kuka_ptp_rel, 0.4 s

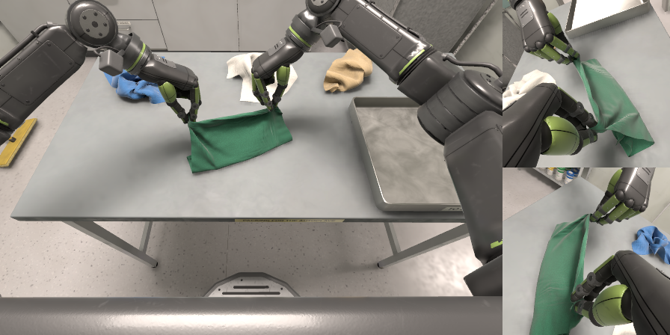R joints 78 19 -70 61 107 -86 -51, 522 -44 919, -20 -4 -98, -8 100 -2, 0, tips 15 39 125, 26 47 125, 7 49 126, -10 43 56, -22 42 51. L joints 67 45 -58 94 98 -78 -21, 471 140 927, -20 -5 -98, -36 93 3, 0, tips 15 -43 125, 23 -54 127, 6 -48 126, -10 -43 56, -22 -42 51. Torso joints 371. Base. Head 0 58. Camera 93 1 1325, 53 0 -85, 0 -100 0

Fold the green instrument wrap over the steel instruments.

R: PTP_REL {A1 -0.27, A2 -0.32, A3 -0.05, A4 -0.60, A5 -0.21, A6 0.16, A7 -0.46}
L: PTP_REL {A1 0.09, A2 -2.06, A3 -0.27, A4 -4.87, A5 -0.37, A6 -0.26, A7 -3.15}
